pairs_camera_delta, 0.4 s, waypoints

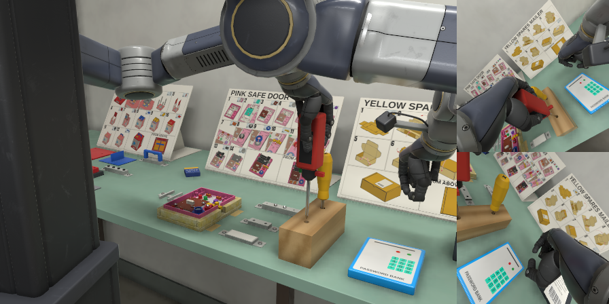R 351 91 778, 1 96 27, 8 -27 96, 5, tips 17 33 106, 18 61 108, 6 43 74, -10 40 66, -22 39 59. L 165 -20 770, 2 95 30, -62 25 -74, 36, tips 15 -21 124, 21 -72 126, 5 -72 125, -12 -71 121, -27 -87 110. Base. Camera 428, -1 -96 -27

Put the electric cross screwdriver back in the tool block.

R: position x=+0 y=+0 z=+0 grip=-1 thumb thumb_x=+0 thumb_y=-1 thumb_z=+0 index index_x=+0 index_y=+0 index_z=+0 middle middle_x=+0 middle_y=+0 middle_z=+0 ring ring_x=+0 ring_y=+0 ring_z=+0 little little_x=+0 little_y=+1 little_z=-1 | L: position x=+0 y=+7 z=+2 grip=-15 thumb thumb_x=+3 thumb_y=-42 thumb_z=-17 index index_x=-1 index_y=+24 index_z=-7 middle middle_x=+0 middle_y=+12 middle_z=-3 ring ring_x=+0 ring_y=+5 ring_z=-1 little little_x=-1 little_y=-1 little_z=+0 | base forward=+0 left=+0 turn_left=+0.0
